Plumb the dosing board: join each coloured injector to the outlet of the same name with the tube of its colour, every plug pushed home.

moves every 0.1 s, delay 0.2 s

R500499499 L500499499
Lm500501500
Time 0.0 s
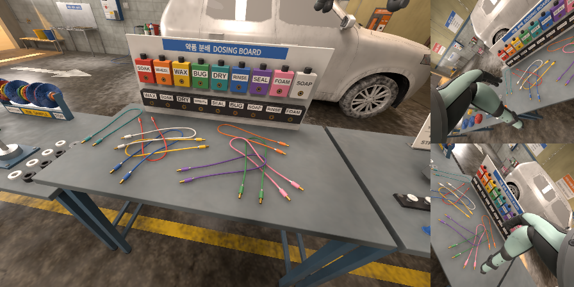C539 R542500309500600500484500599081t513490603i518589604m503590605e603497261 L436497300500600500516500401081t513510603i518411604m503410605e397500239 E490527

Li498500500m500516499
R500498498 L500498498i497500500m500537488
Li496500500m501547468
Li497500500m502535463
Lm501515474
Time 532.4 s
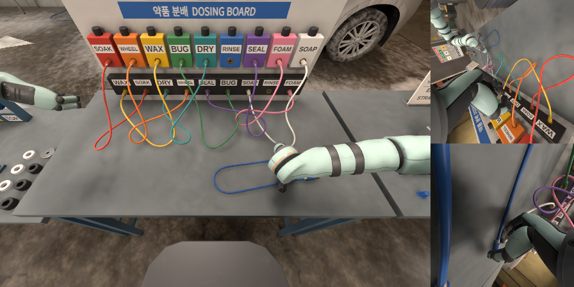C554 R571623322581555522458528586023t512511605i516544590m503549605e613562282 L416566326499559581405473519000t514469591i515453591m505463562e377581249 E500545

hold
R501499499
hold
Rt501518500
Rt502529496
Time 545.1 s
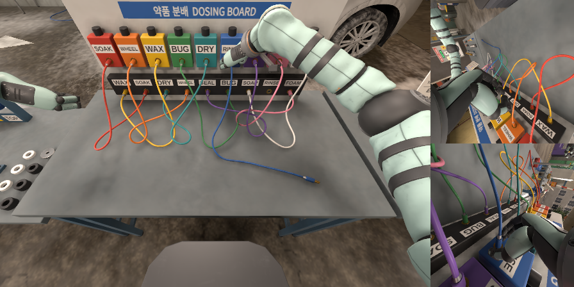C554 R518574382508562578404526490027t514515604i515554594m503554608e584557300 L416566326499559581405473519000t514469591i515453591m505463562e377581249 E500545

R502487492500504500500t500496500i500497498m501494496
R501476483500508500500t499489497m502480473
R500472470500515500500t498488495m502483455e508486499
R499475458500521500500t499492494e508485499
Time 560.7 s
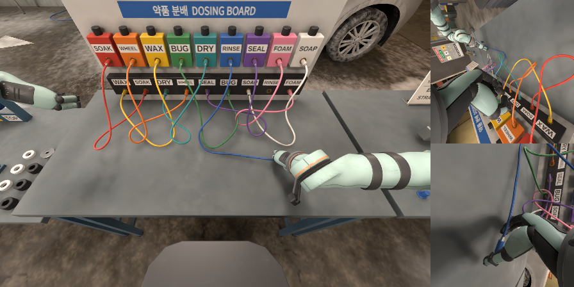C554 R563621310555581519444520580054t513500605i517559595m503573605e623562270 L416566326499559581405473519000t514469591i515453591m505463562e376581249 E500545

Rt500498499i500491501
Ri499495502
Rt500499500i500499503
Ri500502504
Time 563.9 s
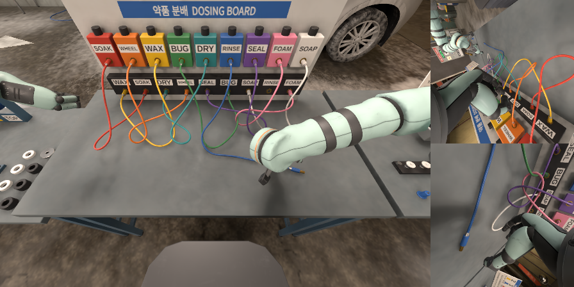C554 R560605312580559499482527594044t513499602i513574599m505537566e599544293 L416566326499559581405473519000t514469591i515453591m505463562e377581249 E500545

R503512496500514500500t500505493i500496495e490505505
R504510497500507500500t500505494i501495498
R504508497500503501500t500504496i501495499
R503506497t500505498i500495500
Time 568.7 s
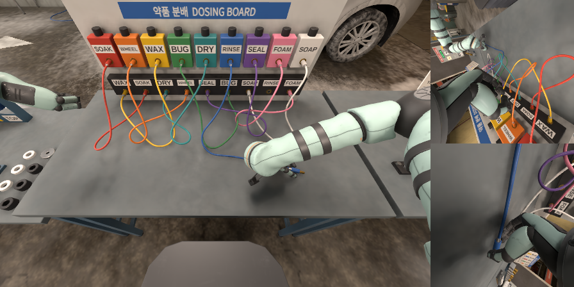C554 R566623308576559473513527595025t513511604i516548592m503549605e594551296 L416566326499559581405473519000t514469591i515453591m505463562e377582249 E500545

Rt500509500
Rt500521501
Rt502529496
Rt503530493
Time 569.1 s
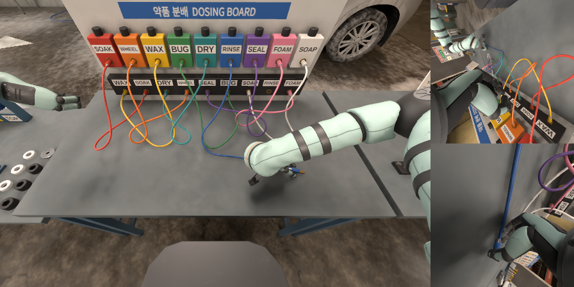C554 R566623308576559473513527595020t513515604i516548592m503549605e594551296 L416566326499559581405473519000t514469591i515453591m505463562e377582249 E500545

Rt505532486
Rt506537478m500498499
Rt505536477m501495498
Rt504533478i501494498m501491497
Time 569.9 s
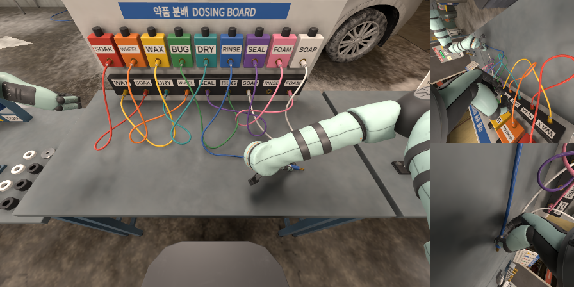C554 R566623308576559473513527595005t515538602i514555594m502555607e594551296 L416566327499559581405474519000t514469591i515453591m505463562e377582249 E500545

hold
R501491501
R501481504e505491498
R500472509e504484498
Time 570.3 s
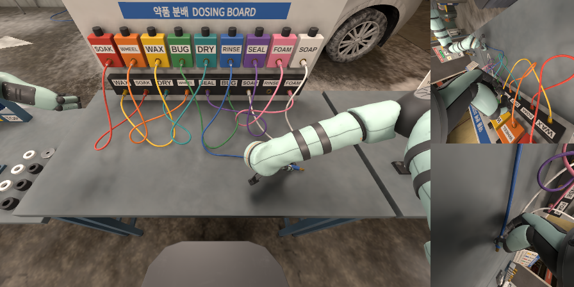C554 R566623308576559473513527595005t516538602i514555594m502554607e594551296 L416566327499559581405473519000t514469591i515453591m505463562e377582249 E500545

R500466513e504479497
R499464517501499500500
R499466518501496500500
R500475513500489500500
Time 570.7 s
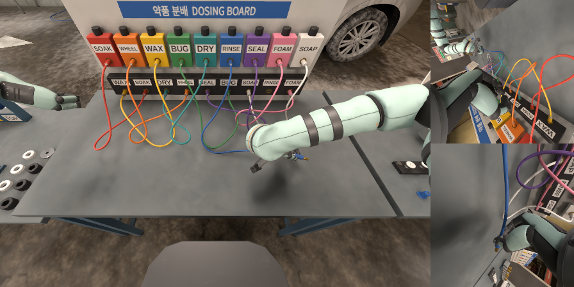C554 R566610313576559473513527595004t516538602i514555594m502554607e595544295 L416566326499559581405473519000t514469591i515453591m505463562e377581249 E500545

R500484508500483500500
R501489504500480500500
R501491502500479500500e521519488
R501492502501479500500
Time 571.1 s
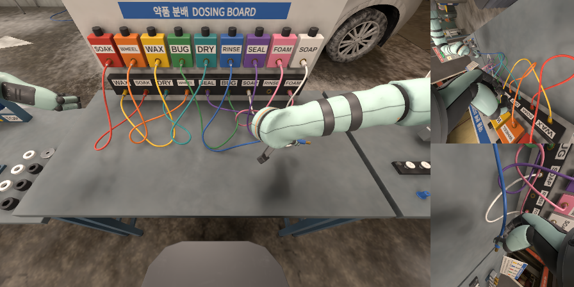C554 R566601319579560488494527596004t516538602i514555594m502554607e600540292 L416566326499559581405474519000t514469591i515453591m505463562e377582249 E500545

R501493503501479499500
R501492503500479499500
R501492502500479500500
R501493502500479500500
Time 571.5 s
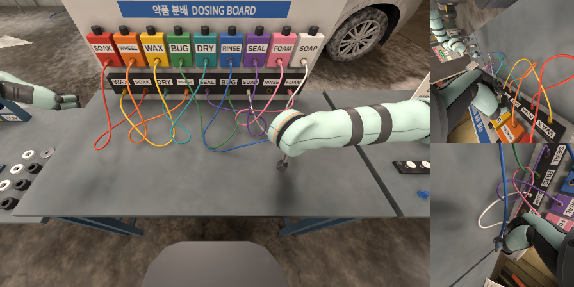C554 R565597321580559511468527591004t516538602i514555594m502554607e609547286 L416566326499559581405473519000t514469591i515453591m505463562e376581249 E500545

R501493503500479500500
R501493504501479500500
R501493504501479500500
R502495505500479500500
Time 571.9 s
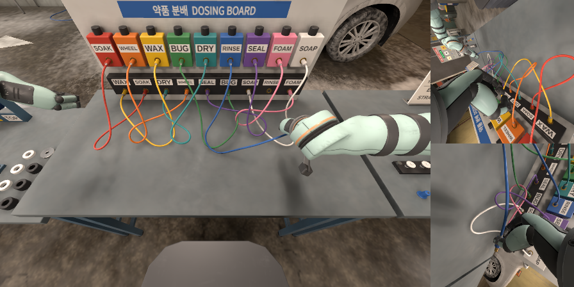C554 R565595324572559535441527576004t517538602i514555594m502553607e619548277 L416566326499559581405473519000t514469591i515453591m505463562e376581249 E500545

R502496505500479500500
R501496506500479500500
R501497506500478500500
R501498507500479500500
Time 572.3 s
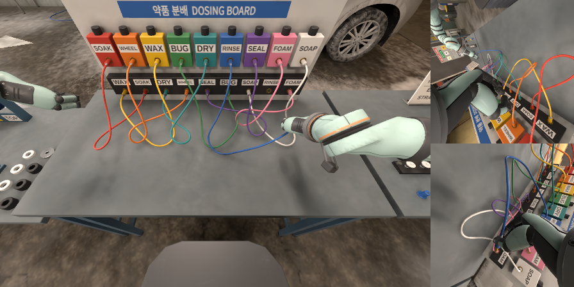C554 R565593327558559557420527554004t517538602i514555594m502553607e626545266 L416566326499559581405473519000t514469591i515453591m505463562e376581249 E500545

R501500507499479501500
R502500507499479501500
R502500507500479500500
R501500507501478500500
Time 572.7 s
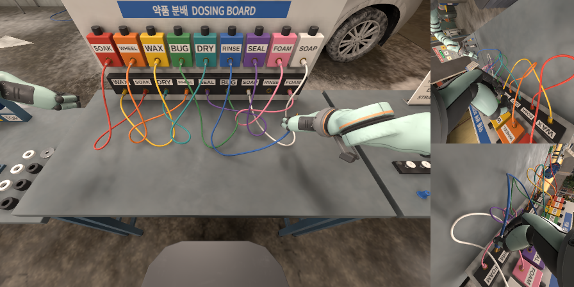C554 R565593332534560573406527522004t517538602i514555594m502553607e630541257 L416566326499559581405473519000t514469591i515453591m505463562e376581249 E500545

R501500509501479501500
R500502517501483500500
R498504523501488500500
R498502516500493500500e495502515
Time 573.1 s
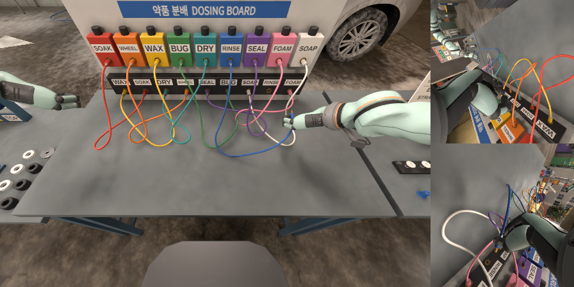C554 R565593335512559579404527495004t517538602i514555594m502553607e631538254 L416566326499559581405473519000t514469591i515453591m505463562e376581249 E500545

hold
R500498498
hold
hold
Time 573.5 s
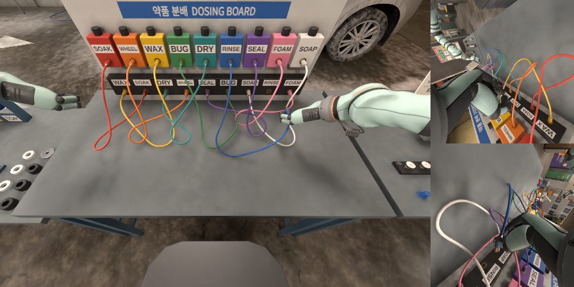C554 R564595342503559580405527484004t517538602i514555594m502553607e629539259 L416566326499559580405473519000t514469591i515453591m505463562e376581249 E500545

hold
R499501506
R498502513
R497503519500499500500
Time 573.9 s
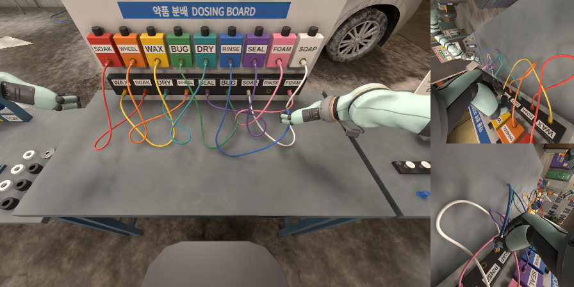C554 R564595342503559581405527484004t517538602i514555594m502553607e629539259 L416566327499559581405473519000t514469591i515453591m505463562e376581249 E500545

R497504523501498500500
R497506525
R497507525501499500500
R496507525501498500500
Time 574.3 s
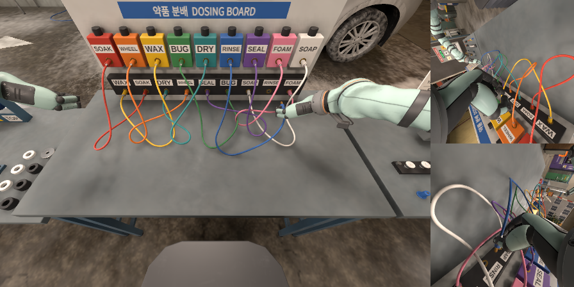C554 R563597352502559581405527482004t517538602i514555594m502553607e626543265 L416566326499559581405473519000t514469591i515453591m505463562e376581249 E500545

R496508524
R497509524501499500500
R497509523501498499500e485514518
R498507520e485511516
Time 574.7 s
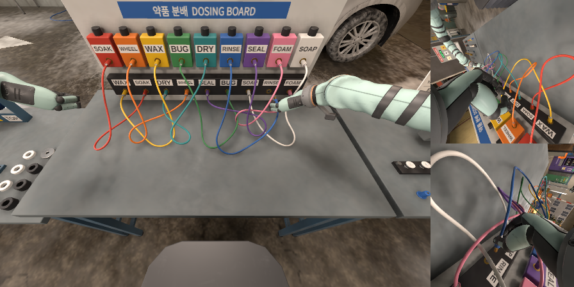C554 R561602363500559581406527480004t517538602i514555594m502553607e621549274 L416566326499559581405473519000t514469591i515453591m505463562e376581249 E500545

R499505517
R500502512
R501501508
hold
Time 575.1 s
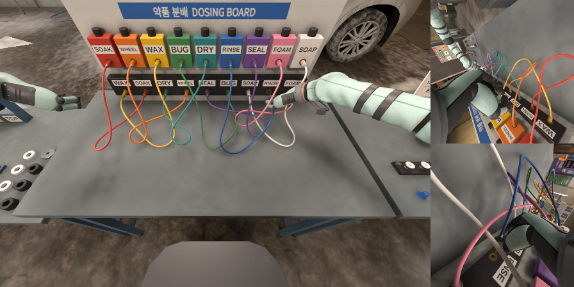C554 R560605372498558581406527479004t517538602i514555594m502553607e615555280 L416566326499559581405473519000t514469591i515453591m505463562e377582249 E500545

R500499500
R500499499
hold
R500499499
R499499504502499500500
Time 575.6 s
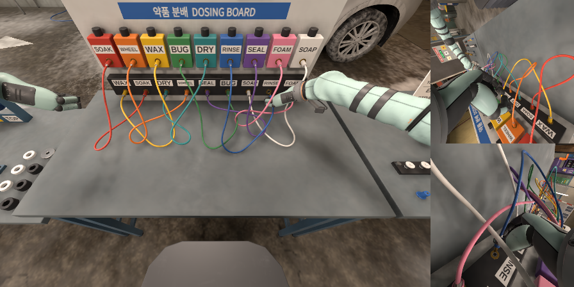C554 R560606374499558581406528479004t517538602i514555594m502553607e614557282 L416566326499559581405473519000t514469591i515453591m505463562e377582249 E500545

R499499508504498500500
R500499507
R500498505501499500500
R500498503
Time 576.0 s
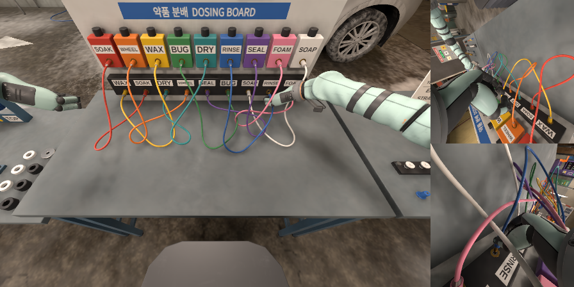C554 R560606377497555583407528478004t517538602i514555594m502553607e613558282 L416566326499559581405473519000t514469591i515453591m505463562e377582249 E500545

R500498503
R500498504
R500499503
hold
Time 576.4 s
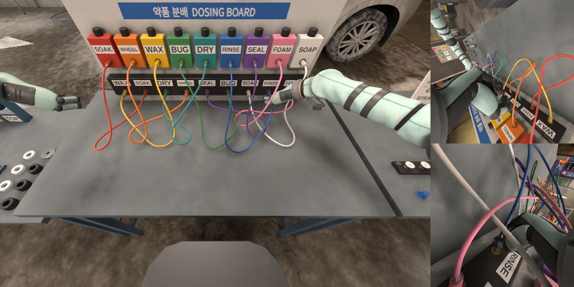C554 R560606379497555583407528477004t517538602i514556594m502553607e611560284 L416566327499559581405473519000t514469591i515453591m505463562e377582249 E500545

R501499502
hold
hold
R502499504
R502499506
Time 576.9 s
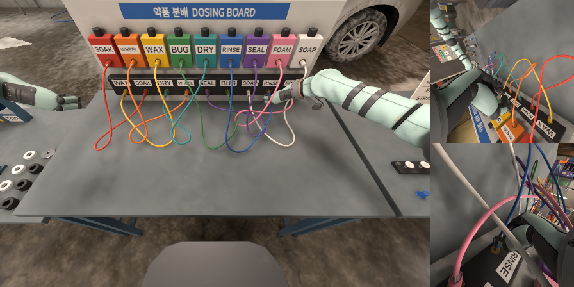C554 R560606380497555583407528477003t518538602i514556593m502553607e611560285 L416566327499559581405473519000t514469591i515453591m505463562e377582250 E500545

R503499508
R503500508
R503500508t500527482
R504501510t499527482i502491498
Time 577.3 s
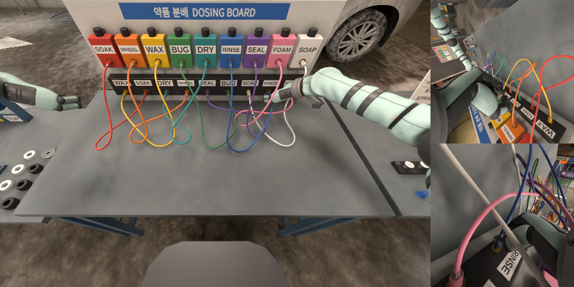C554 R560606381496555583407528477003t518539602i514556593m502553607e610561286 L416566327499559581405473519000t514469591i515453591m505463562e377582250 E500545

R504501512t497527481
R505502513t495527481
R505503514t494527481
R505503514i501488498
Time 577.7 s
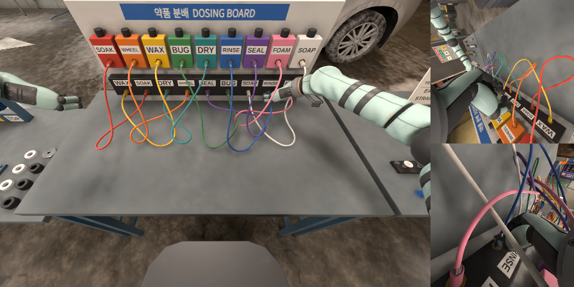C553 R561606384496555583407528477003t519540601i515558592m502553607e608562288 L416566327499559581405473519000t514469591i515453591m505463562e377582251 E500545

R504503512
R503503510
hold
hold
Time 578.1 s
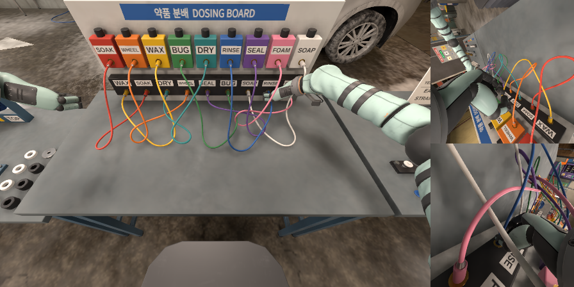C553 R561606385495555583407528476003t518543600i515561594m502556607e607563289 L416566327499559581405473519000t514469591i515453591m505463562e377582251 E500545

R502502506
R502501502
R501501499
R500500497
R500500497
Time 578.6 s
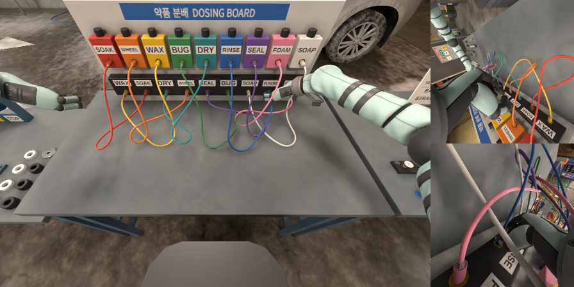C553 R561606385496555584407529477003t518543600i514561594m502556607e608562288 L416566327499559581405473519000t514469591i515453591m505463562e377582251 E500545

hold
hold
Rt497494500i500499500m500499500
Rt496477502
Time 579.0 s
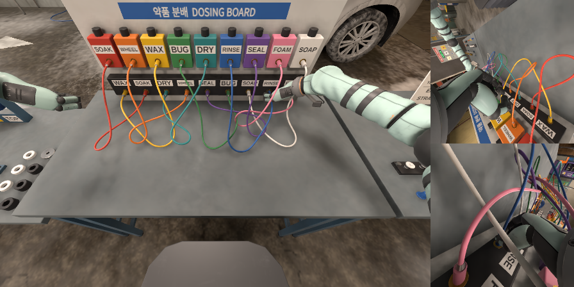C554 R561606383496555584407528477004t517542600i514560595m502556607e609562285 L416566327499559581405473519000t514469591i515453591m505463562e377582249 E500545

R501500498t497476502i500501500
Rt499477501
Rt500487500i500501500m501500500
Rt500496500i500499500
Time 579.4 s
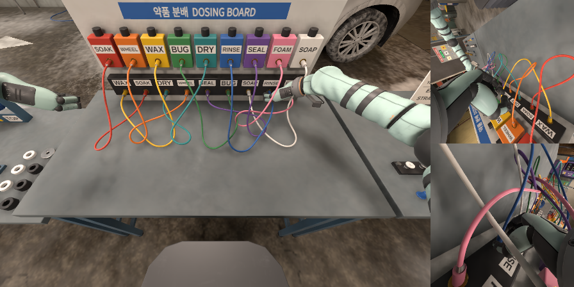C554 R561606382497555583407528478015t515530602i514560595m501556607e609562285 L416566327499559581405473519000t514469591i515453591m505463562e377582249 E500545

Rt500502501i500499500m500499500
hold
hold
R500491493e504492498
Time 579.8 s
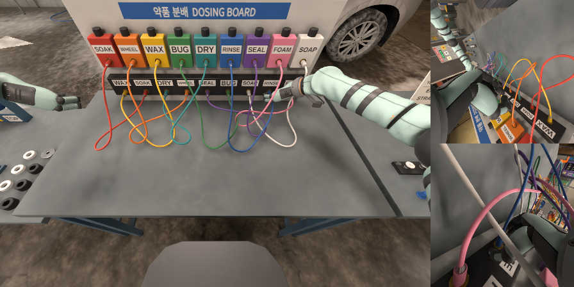C554 R561606382497555583407528478032t514515603i514560595m501557608e609562285 L416566326499559581405473519000t514469591i515453591m505463562e377582249 E500545

R500484486e510486494
R501483476e517484487
R502487466t500498501e522484480
R504490461t499496501e522485478
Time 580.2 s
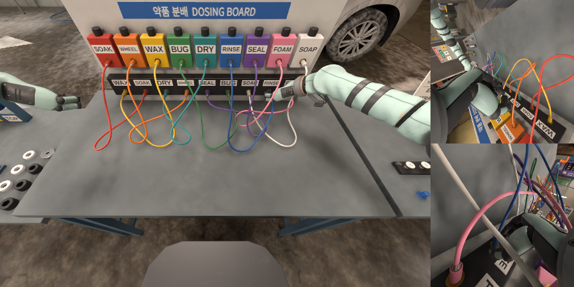C554 R561603379497555583407529478029t514517603i514560595m501556608e612558283 L416566326499559581405473519000t514469591i515453591m505463562e377582249 E500545

R505491461t499496501e521485475
R505491461t499497500e518485476
R504490461t499498500e516485476
R503491460e515483474
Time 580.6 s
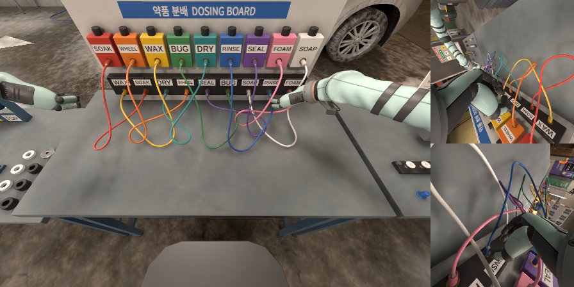C554 R562599366497555584407529478031t514514604i514560595m501556608e622550273 L416566326499559581405473519000t514469591i515453591m505463562e376581249 E500545

R503491461
R502491461
R501492462t500499500
R501493468
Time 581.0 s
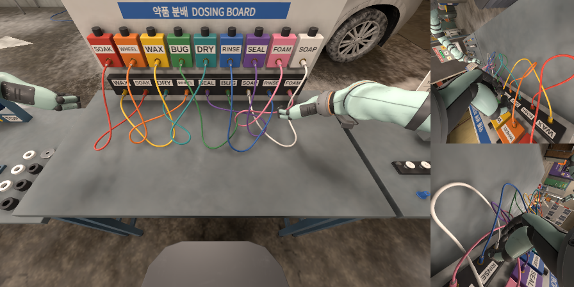C554 R564595349497555584407529478033t513512604i514560595m501556608e629542261 L416566326499559581405473519000t514469591i515453591m505463562e376581249 E500545

R501494475
R500496486
hold
R500499499
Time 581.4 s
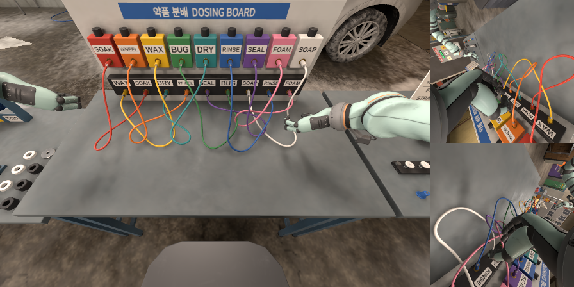C554 R565593335497555584407529478034t513511604i514560595m501556608e632537251 L416566327499559581405473519000t514469591i515453591m505463562e377582249 E500545

R500499499
R501497499t500500498i499510497m502488490 Lt500503500i499497500
R505489499t500494494i499516504m504479465 Lt500508500i499492500
R510479498499501500500t499488499i499519511m503484458 Lt499513500i498487500
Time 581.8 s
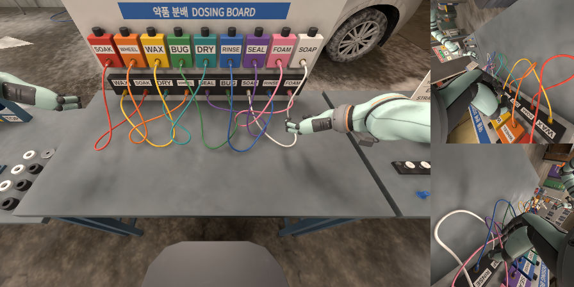C554 R565592332497555583407528478034t513511604i514560595m501556608e632537250 L416566327499559581405473519000t514469591i515453591m505463562e377582249 E500545

R516468498498502501500t500482502i500516510m501496470 Lt499516501i498484500
R519461498497503501500t500484502i500511504m500501488 Lt498517503i498483503
R519460498497503500500i500507499m500501496 Lt499517509i499482510
R518463498498503500500t500496499i500504499 Lt500516512i500482513
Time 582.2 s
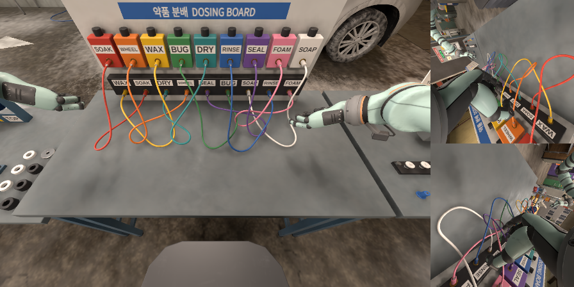C554 R568586332498556583406528478042t513503602i512580603m505535570e633533245 L416566327499559581405473519013t514479591i514442592m505463562e376582249 E500545

R515471499 Lt502518509i500487509
R511479499 Lt501512504i501491501
R506488499 Lt499507500
hold
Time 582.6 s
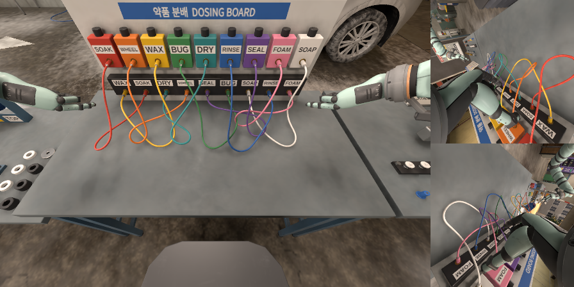C554 R577569332501559581405527481060t513490603i513589604m505537562e633528239 L416566327499559581405473519051t513503603i512415605m505463562e377582249 E500545

R500498499 Lt499501500
Lt500501500
R500499499
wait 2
L499499499
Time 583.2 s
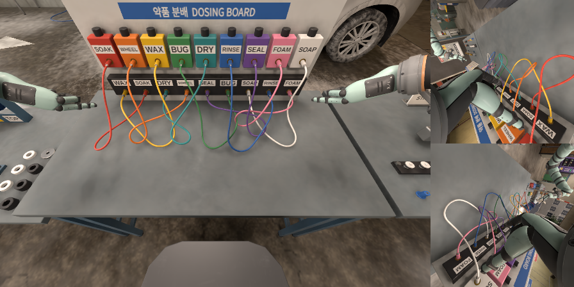C554 R578566332501559581405527482061t513490603i513589604m505537562e633528238 L416566327499559581405473519059t513510603i513414605m505463562e377582249 E500545

hold
hold
hold
hold
hold
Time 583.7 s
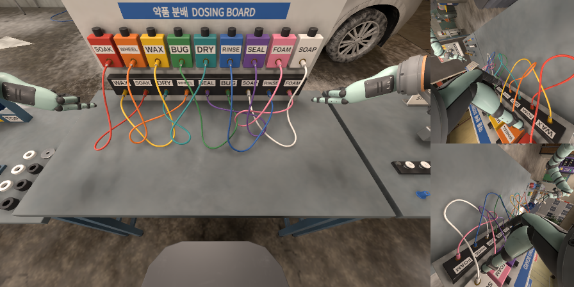C554 R578566332501559581405527482061t513490603i513589604m505537562e633528238 L416566327499559581405473519059t513510603i513414605m505463562e377582249 E500545

hold
hold
hold
hold
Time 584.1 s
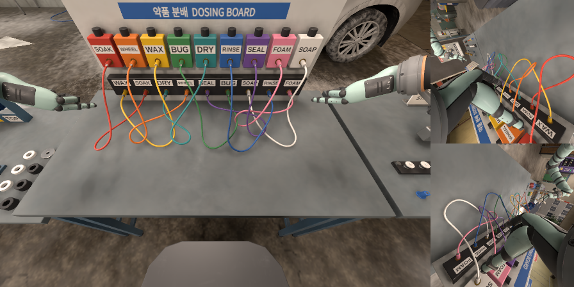C554 R578566332501559581405527482061t513490603i513589604m505537562e633528238 L416566327499559581405473519059t513510603i513414605m505463562e376582249 E500545

hold
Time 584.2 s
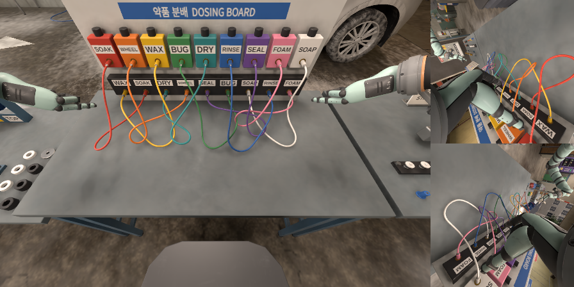C554 R578566332501559581405527482061t513490603i513589604m505537562e633528238 L416566327499559581405473519059t513510603i513414605m505463562e376582249 E500545

hold
hold
hold
hold
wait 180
done
